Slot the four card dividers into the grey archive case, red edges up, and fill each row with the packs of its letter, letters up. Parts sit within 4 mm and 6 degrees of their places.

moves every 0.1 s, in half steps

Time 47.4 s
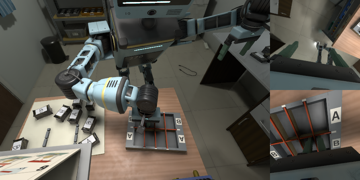C549 R511645318499600500400499506017e437596341 L609589375500600500404500471110e646567434

R500492500
R500482500
R498468500
R488448506e490468504
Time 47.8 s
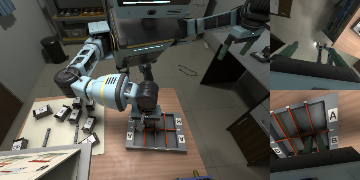C549 R510640318499600500400499506017e437594341 L609589375500600500404500471110e646567434

R472436515500498500500
R443446528500496500500
R419466538500496500538
R407486543500496500500
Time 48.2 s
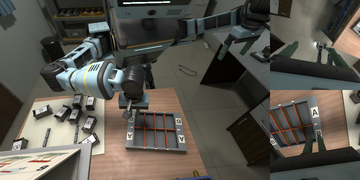C549 R496630325500600499400500504024e426589344 L609589375500600500404500471110e646567434

R405496545500496500500
R403502545500496502500
R403502547502494502500
R403502547502494502500e410506561
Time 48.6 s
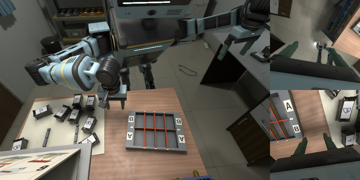C549 R475630335499600499400499500055e405591354 L609589375500600500404500471110e646567434

R403502545502494500500e412504571
R403502545502494500500
R405504545
R409508543500496502500
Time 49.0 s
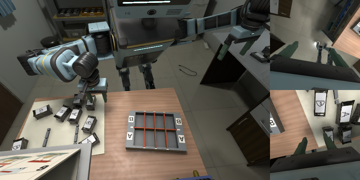C549 R454631345500600499400500496055e386593371 L609589375500600500404500471110e646567434

R417510540
R439512528
R463512517502498500500
R484508508
